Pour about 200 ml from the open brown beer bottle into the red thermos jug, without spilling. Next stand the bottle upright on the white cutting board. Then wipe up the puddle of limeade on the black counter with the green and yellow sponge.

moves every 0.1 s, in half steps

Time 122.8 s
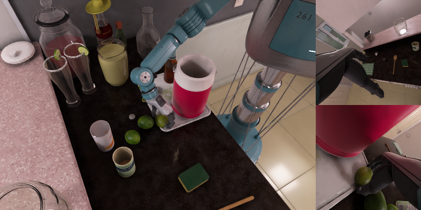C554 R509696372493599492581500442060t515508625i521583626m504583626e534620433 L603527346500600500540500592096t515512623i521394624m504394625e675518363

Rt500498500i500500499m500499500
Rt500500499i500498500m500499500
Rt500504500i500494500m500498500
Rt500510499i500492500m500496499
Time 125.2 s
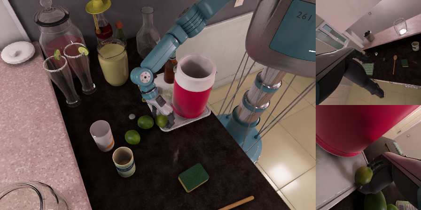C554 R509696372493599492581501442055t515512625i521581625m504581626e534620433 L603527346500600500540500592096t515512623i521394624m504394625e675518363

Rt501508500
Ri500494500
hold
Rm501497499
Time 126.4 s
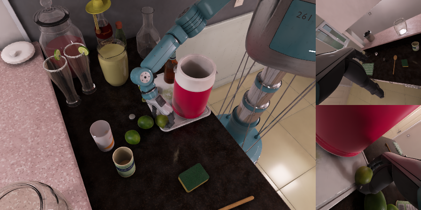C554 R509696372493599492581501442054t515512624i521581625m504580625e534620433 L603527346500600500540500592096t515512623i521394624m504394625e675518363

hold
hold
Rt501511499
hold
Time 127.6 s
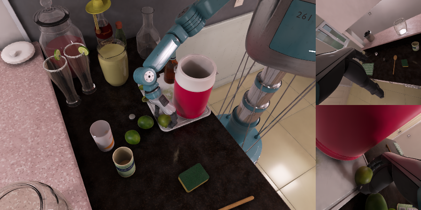C554 R512696372493599492581501442053t515512624i521580625m503580625e534622438 L603527346500600500540500592096t515512623i521394624m504394625e675518363

R518500503
R510500501t501513499
Ri499493500m501497500
hold
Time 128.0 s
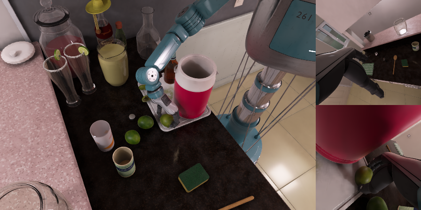C554 R514696373493599492581501441053t515513624i521581625m504581625e534623441 L603527346500600500540500592096t515512623i521394624m504394625e675518363

hold
hold
Rt501509499i500495500m500499499
Rt501503499i500502500m501506499
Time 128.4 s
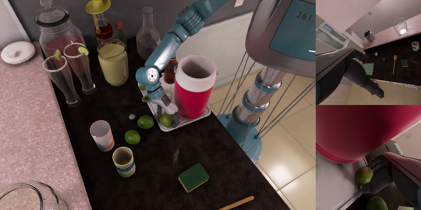C554 R514696373493599492581501442054t515513624i521582626m504582625e535623440 L603527346500600500540500592096t515512623i521394624m504394625e675518363

Rt501497500i500507500m501511499
Rt501495501i500508500m500511500
Rt501492501i500508500m500506501
Rt500492500m499502501
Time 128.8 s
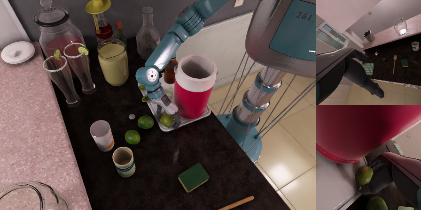C554 R514696373493599492581501442070t516507625i521591626m505593625e535623440 L603527346500600500540500592096t515512623i521394624m504394625e675518363

Rt499493499
hold
R500498500
R500490500
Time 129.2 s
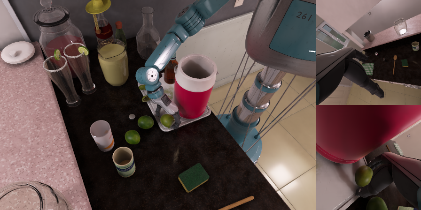C554 R514696372493599492581501442076t515502624i521593626m504593626e535623440 L603527346500600500540500592096t515512623i521394624m504394625e675518363

R498480499
R498466499
R497450497
R490434493501500498500
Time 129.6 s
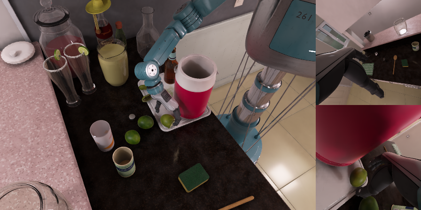C554 R514689372493599492581501441076t515502624i521593626m504593626e532622444 L603527346500600500540500592096t515512623i521394624m504394625e675518363

R483424487501502496500
R473422477503506497500
R469426472506508495500
R471438472506506495500
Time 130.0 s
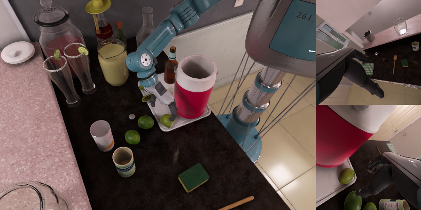C554 R508672367496600495579500438076t515501624i521593626m504593626e529616440 L603527346500600500540500592096t515512623i521394624m504394625e675518363

R475450478506506495500
R482464484
R488476490502502499500
R495488494
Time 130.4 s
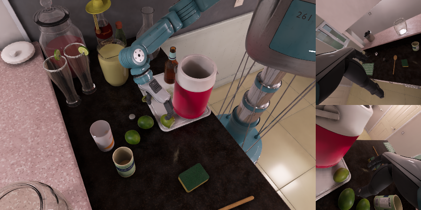C554 R505665365498600497577500437076t515501624i521593626m504593626e527611434 L603527346500600500540500592096t515512623i521394624m504394625e675518363

hold
hold
hold
hold
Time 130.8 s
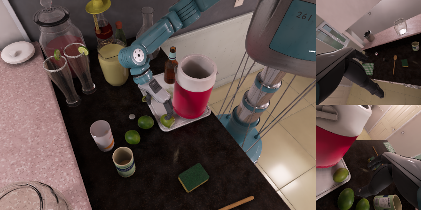C554 R505665364498600497577500437076t515501624i521593626m504593626e527610434 L603527346500600500540500592096t515512623i521394624m504394625e675518363

hold
hold
hold
hold
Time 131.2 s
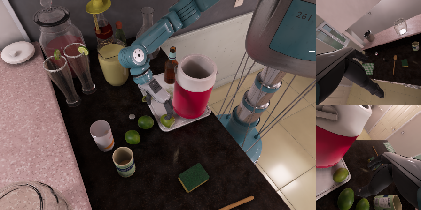C554 R505665364498600497577500437076t515501624i521593626m504593626e527610434 L603527346500600500540500592096t515512623i521394624m504394625e675518363

hold
hold
hold
hold
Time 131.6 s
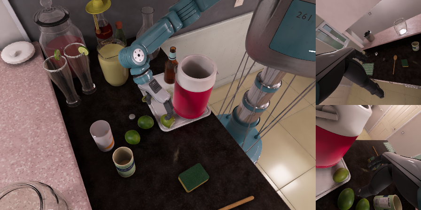C554 R505665365498600497577500437076t515501624i521593626m504593626e527610434 L603527346500600500540500592096t515512623i521394624m504394625e675518363

hold
hold
hold
hold
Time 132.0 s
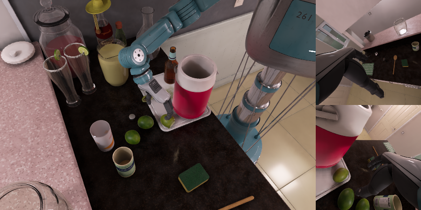C554 R505665365498600497577500437076t515501624i521593626m504593626e527610434 L603527346500600500540500592096t515512623i521394624m504394625e675518363

hold
hold
hold
hold
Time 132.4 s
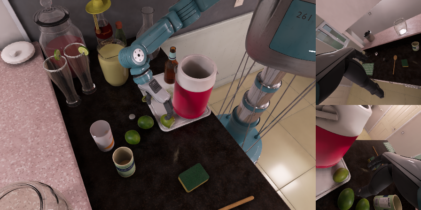C554 R505665365498600497577500437076t515501624i521593626m504593626e527610434 L603527346500600500540500592096t515512623i521394624m504394625e675518363

hold
hold
hold
hold
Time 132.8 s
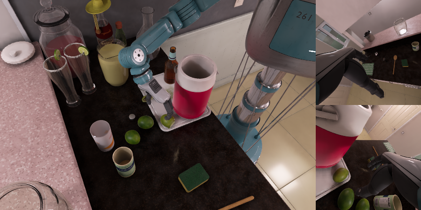C554 R505665365498600497577500437076t515501624i521593626m504593626e527610434 L603527346500600500540500592096t515512623i521394624m504394625e675518363

hold
hold
hold
hold
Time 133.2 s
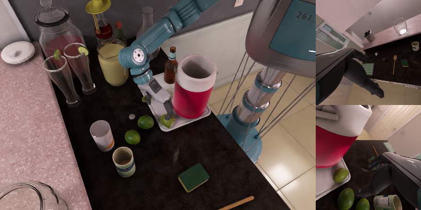C554 R505665364498600497577500437076t515501624i521593626m504593626e527610434 L603527346500600500540500592096t515512623i521394624m504394625e675518363

hold
hold
hold
hold
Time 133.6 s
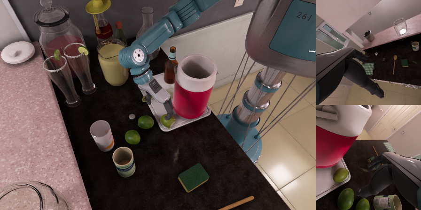C554 R505665364498600497577500437076t515501624i521593626m504593626e527610434 L603527346500600500540500592096t515512623i521394624m504394625e675518363

hold
hold
hold
hold
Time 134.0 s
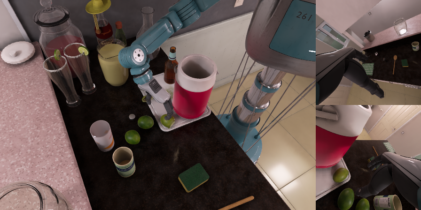C554 R505665364498600497577500437076t515501624i521593626m504593626e527610434 L603527346500600500540500592096t515512623i521394624m504394625e675518363

hold
hold
hold
hold
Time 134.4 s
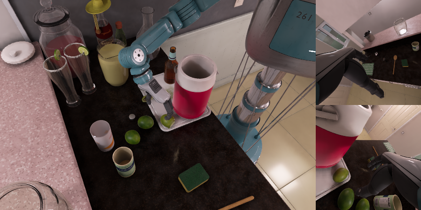C554 R505665365498600497577500437076t515501624i521593626m504593626e527610434 L603527346500600500540500592096t515512623i521394624m504394625e675518363

hold
hold
hold
hold
